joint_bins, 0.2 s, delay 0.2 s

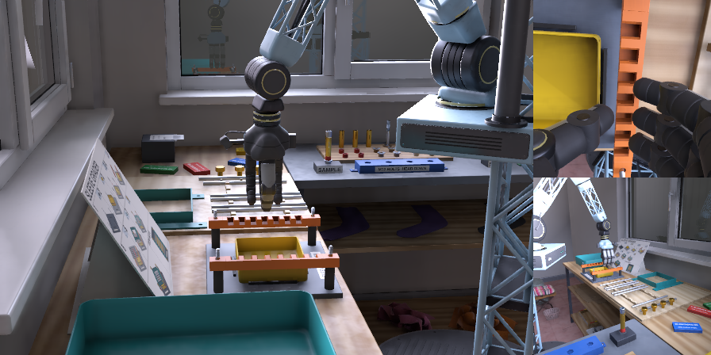R joints -61 34 -14 121 8 27 104, 424 403 132, 4 -6 -100, 49 -87 8, 17, tips 0 -20 175, 30 19 178, 0 20 178, -30 18 178. Torso joints 513. Base. Camera -197 1828 627, 38 -88 -28, -92 -40 0

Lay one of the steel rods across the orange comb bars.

146 128 130 133 128 121 111 29 128 128 128 128 128 129 128 127 128 128 128 128 128 128 128 128
